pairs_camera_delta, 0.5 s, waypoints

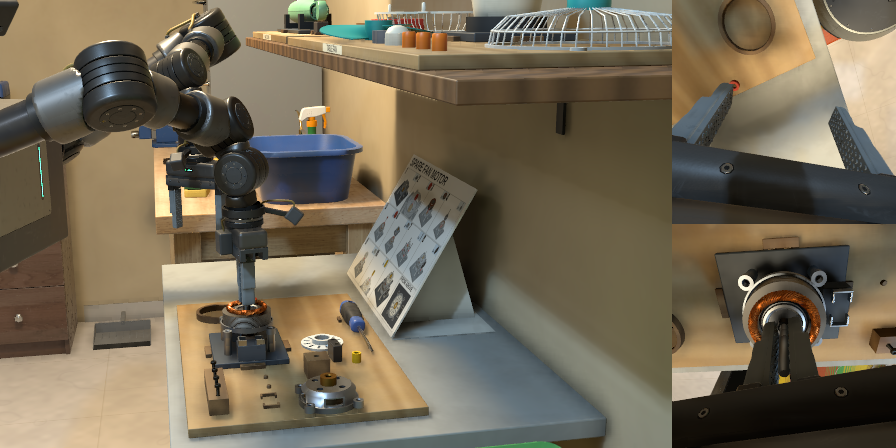R -147 119 1501, 2 97 22, 36 20 -91, 10. L -260 0 1724, 1 98 22, -89 -9 45, 89. Base. Camera 558, -1 -97 -22

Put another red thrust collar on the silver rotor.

R: position x=+0 y=-16 z=-3 rotation rx=+0.1 ry=+0.0 rz=+0.0 grip=+7 | L: position x=+10 y=+12 z=+5 grip=-40 | base forward=+0 left=+0 turn_left=+0.0
